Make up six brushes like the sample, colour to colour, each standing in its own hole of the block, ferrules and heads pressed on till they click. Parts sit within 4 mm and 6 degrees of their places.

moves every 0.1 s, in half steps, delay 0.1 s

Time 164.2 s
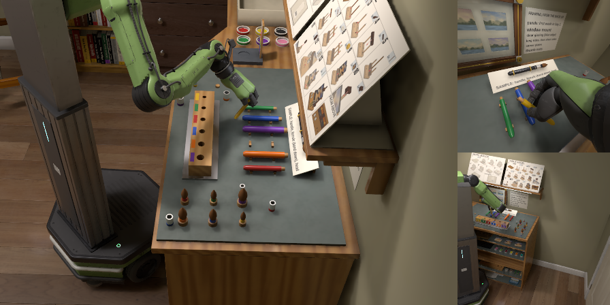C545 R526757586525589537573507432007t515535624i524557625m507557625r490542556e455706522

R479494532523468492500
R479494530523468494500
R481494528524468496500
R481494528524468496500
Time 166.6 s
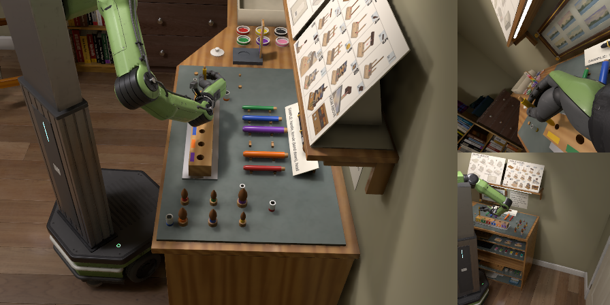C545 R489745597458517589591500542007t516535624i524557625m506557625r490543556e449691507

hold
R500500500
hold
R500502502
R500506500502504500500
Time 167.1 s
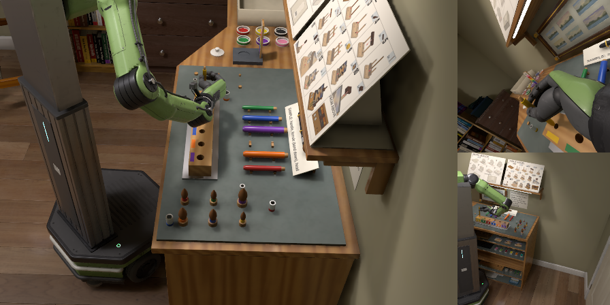C545 R489745597459517589591501542007t516535624i524557625m506557625r490543556e448691507

R498512500504508500500
R498516500502510498500
R496520500500510498500
R498524498500512500500
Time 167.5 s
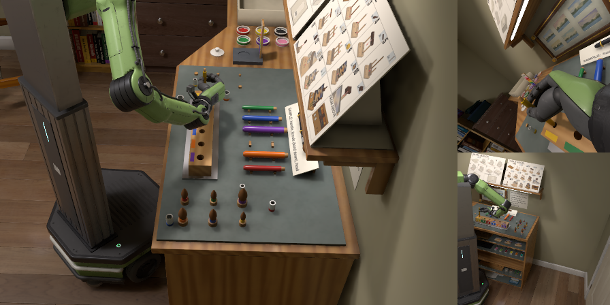C545 R489748598464516592593499537007t516535624i524557625m506557625r490543556e445694508

R498528498500514500500
R496534500500516500500
R496540500500518500500
R496534500500514500500
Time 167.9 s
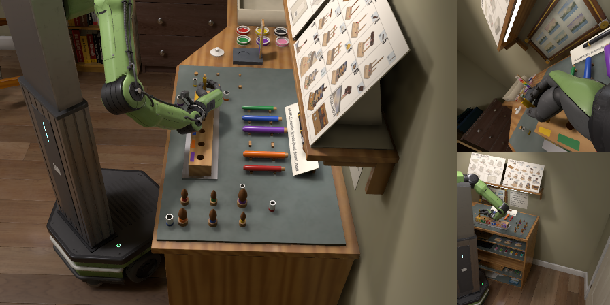C545 R489756597475515596597499525007t516535624i524557625m506557625r490543556e437702512

R498524500500510500500
hold
R500504500
hold
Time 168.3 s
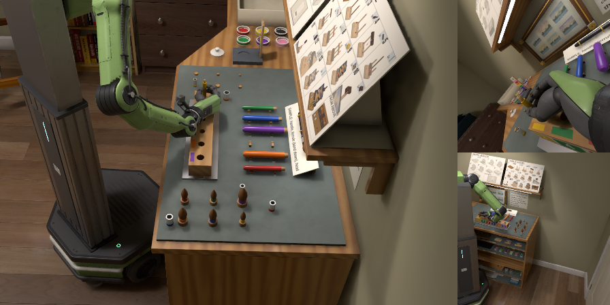C545 R489759597479515597598499521007t516535624i524557626m506557625r490543556e434704514

hold
hold
R500498500t501512497i499493498m500496499
R502496496500498500500t500504499i500498499m500499500
R510486477502490502500t500499500i500501500m500501500
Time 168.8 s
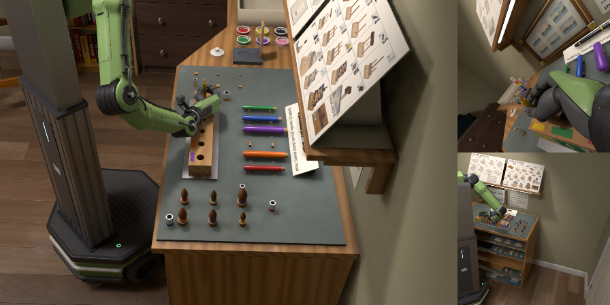C545 R489759597479515597598499521008t516534624i524558626m506557625r490543556e434704514

R524478460499484506500t500501500i499500500m500500499
R547486468489490511500t500498500i500502500m500502500
R565500488478500516500t500491500i500510500m500510500r500498505
R562510508472512517500r500499505
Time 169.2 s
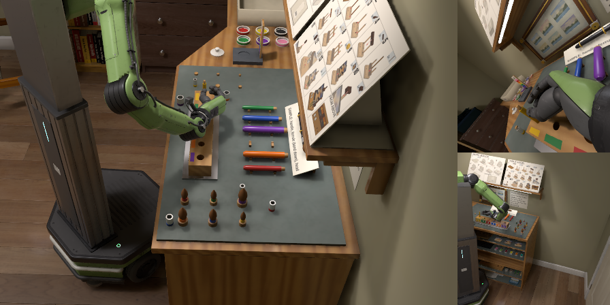C545 R496756591471518594596506528010t516534624i524559625m506559625r490543556e446696510

R550518521470522515500r500499505
R540522526473526514500m500503501r500499505
R536520525473530512500t499499501r500499505
R532516525473530510500
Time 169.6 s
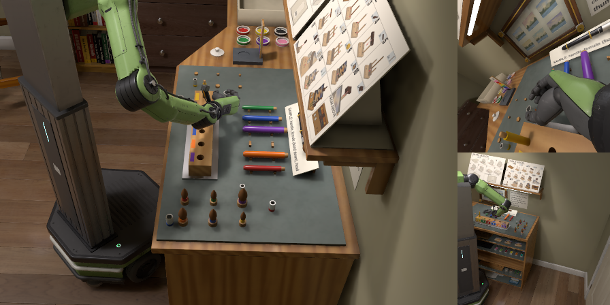C545 R507760594482534592597522511027t516526624i524568626m506568625r490541563e449695510

R528514523475530508500
R524510518475532508500
R523506516475532508500
R521502514475532506500
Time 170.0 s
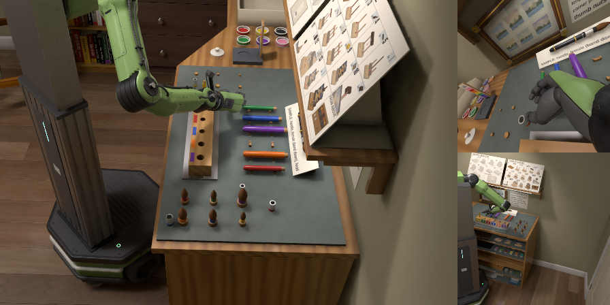C545 R512763598497548588595527488028t515525625i524568626m506568626r490541566e448697512

R519502512475532506500
R519500508475532508500
R519500508477532508500
R521500508477532510500
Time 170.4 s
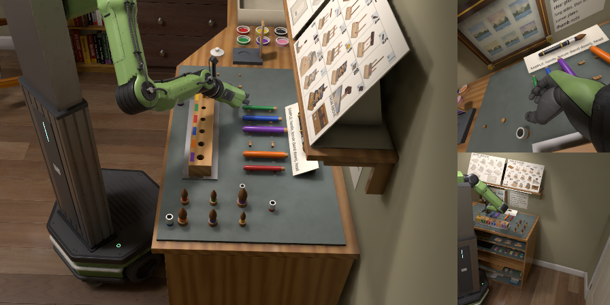C545 R518764600516564575587527458028t515525625i524568626m506568626r490541566e446707519

R522500506477530512500
R524498504477530514500
R526498504476530516500
R526500502476528518500
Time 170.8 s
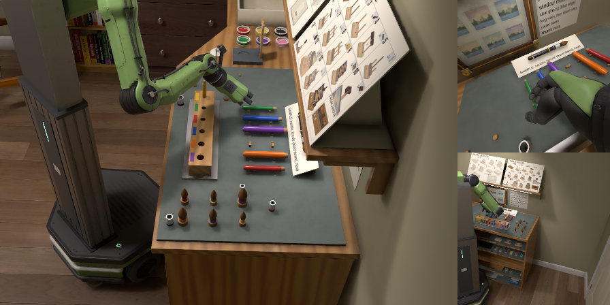C545 R523764601524577559572526436028t515525625i524568626m506568626r490541566e448717532

R526500500478528520500
R528500501480528522500
R528498501480526522500
R528498501482526524500
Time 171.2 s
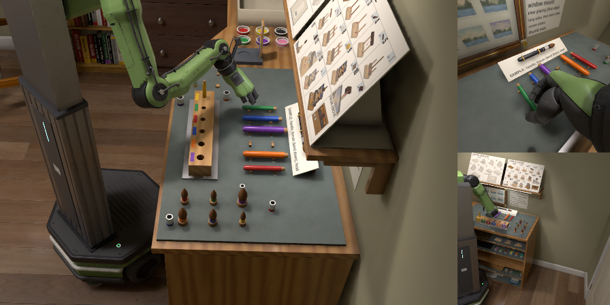C545 R529765601522588542554525419028t515525625i524568626m506568626r490541566e455722548

R528498499481526526500
R530500497483526527500
R530500497483524527500
R528502497485524529500
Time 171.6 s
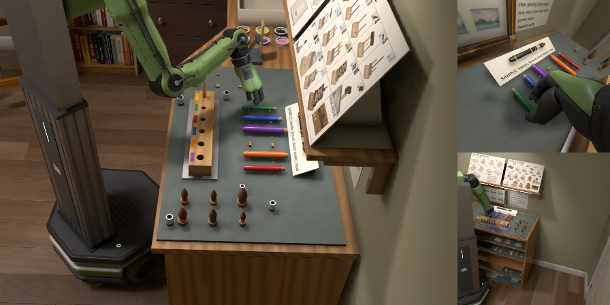C545 R534765600511596527533523408028t515525625i524568626m506568626r490541566e467721563

R528502497485524529500
R528506497487524529500
R527508494489522527500
R520510496492518523500
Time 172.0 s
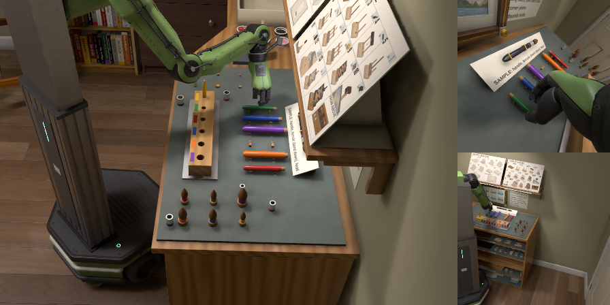C545 R540766599493598518512519403028t515525625i524568626m506568626r490541566e479715576

R514510495494514520500
R508508497497510512500
R504506498499506506500
R502504498500502502500
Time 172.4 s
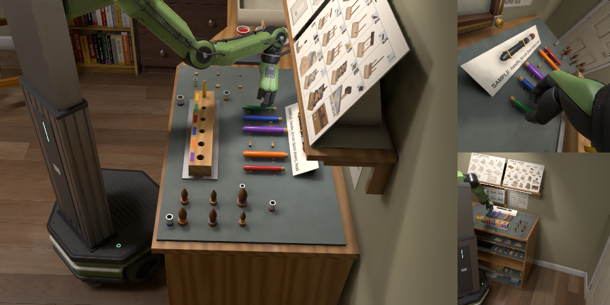C545 R542768598483597516501516401028t515525625i524568626m506568626r490541566e484711582

hold
hold
hold
R500520500
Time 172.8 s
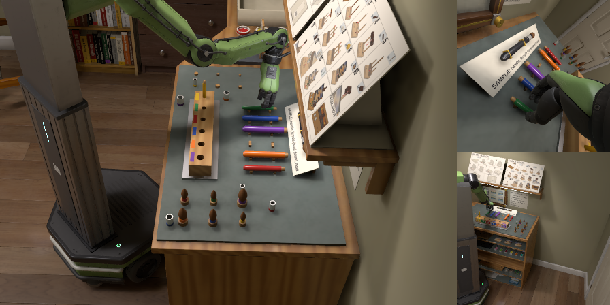C545 R542768598482597516500516401028t515525625i524568626m506568626r490541566e485710582

R500538500502500498500t500503500i500499500m500499500
R500540500t501507498i500497499m500497499
R500530500502500500500t500502500i500498500m500497500
hold
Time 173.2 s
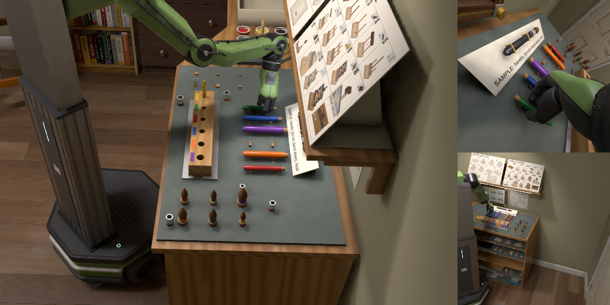C545 R542776598483597517500518402021t515530624i524566625m506566625r490541566e484710584

R500504502
R500500500
Rt500506500i500495500m500494500
hold
Rt500506500i500494500m500494500
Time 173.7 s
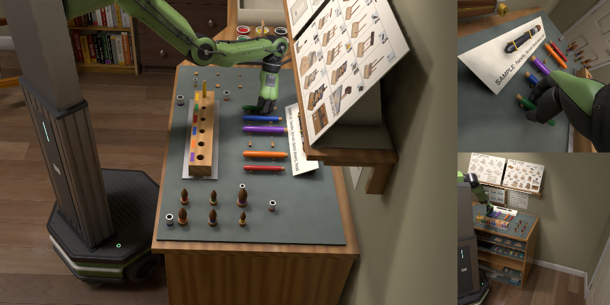C545 R542776598483597518500518402020t515529625i524565626m506564626r490541566e484710584

Rt500502500i500494500m500494500
Rt500501499i500494500m500499499
Rt500506498i500498499m500497498
Rt501514496i499497498m500495497r500500498
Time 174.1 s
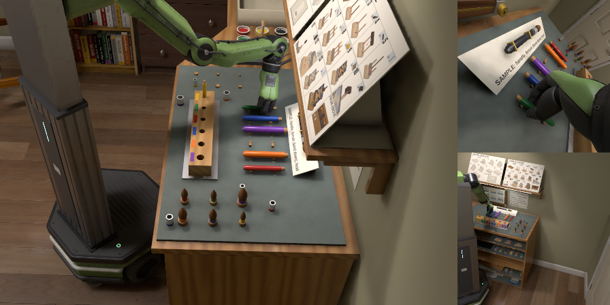C545 R542776598483597518500518402012t515531625i524558626m506558626r490541566e484710584

Rt502520494i498494497m499493497r500500497
Rt502520493i498492497m499492497
Rr500500497
Rr500500497
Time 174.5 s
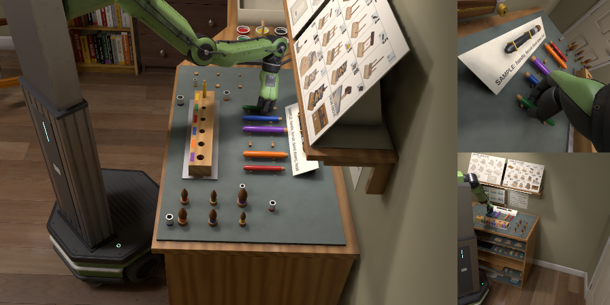C545 R542776598483597518500518402009t515534624i523559625m506558625r490541563e484710584

Ri499491497m500491496
Rt502518494r500501497
R500486500
R500458500498498500500
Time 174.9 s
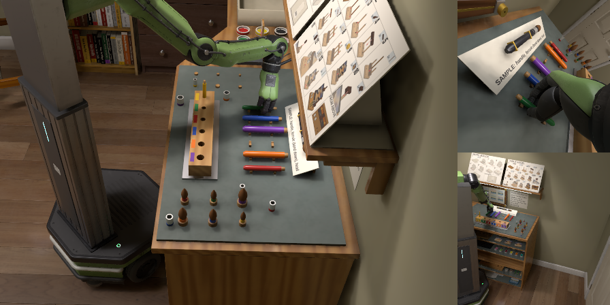C545 R542776598482597518500518402009t515534625i524559625m507558625r490541559e484710584

R492452495498492498500r500501497
R479470486498478496500
R472486479500468496500
R474488477500462498500
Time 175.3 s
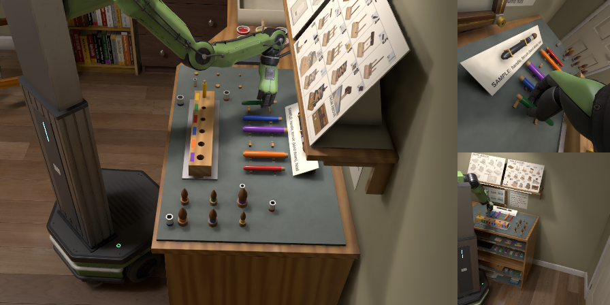C545 R540769596483597515511517402009t515534625i524559625m507558625r490542556e479714576

R478486480500460500500
R480484482498460502500
R480482482498460502500
R480480482496460500500
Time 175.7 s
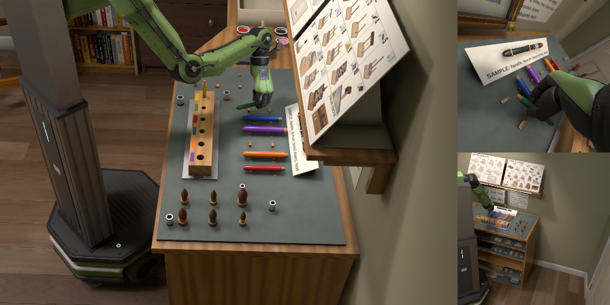C545 R535765592480598509538516409009t515534625i524559625m507558625r490543556e474718566

R478480480496460500500
R478480482494460499500
R479482484494464501500
R481484488494470501500
